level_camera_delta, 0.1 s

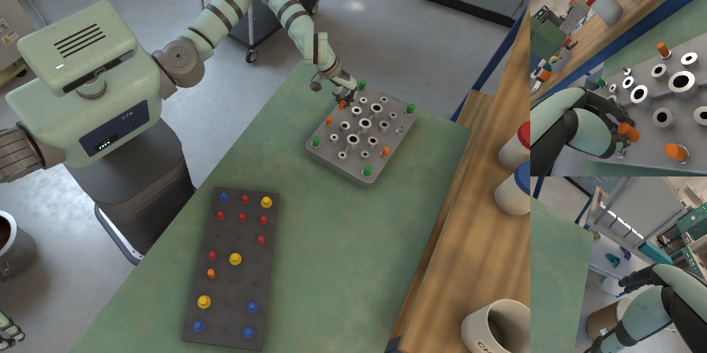R -374 573 114, 0 100 0, 51 0 -86, 81, tips 13 -10 103, 18 89 104, 3 90 105. L 225 804 725, -1 100 -1, -100 -1 -1, 0, tips 9 -35 103, 24 -49 106, 4 -40 102. Base. Camera 908, 1 86 51, 100 -1 0

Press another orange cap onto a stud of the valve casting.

R500500500t500500500 L521501540501490499500t511486494i492519491m500503498 B500500500
